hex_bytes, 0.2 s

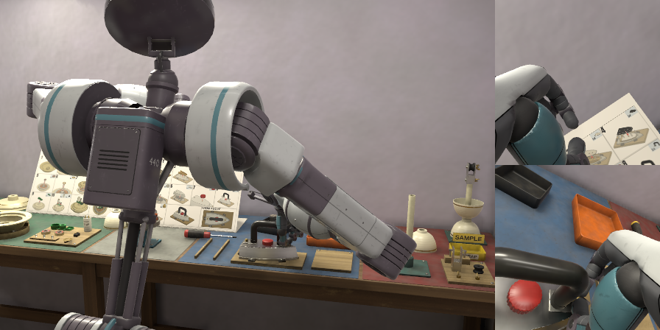R 143 617 1686, -1 100 0, 61 1 79, 0, tips 24 46 133, 27 70 135, 9 54 89. L -162 334 2026, 11 93 35, -29 37 -88, 5, tips 25 -40 134, 26 -77 136, 9 -54 92. Base. Camera 677, 0 20 98, 100 0 0

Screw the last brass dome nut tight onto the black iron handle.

8007EE7FD8017FC9C2FFF8007EC8067FF813806800800800800800800800800800F4E800800800800800800800800800800800800
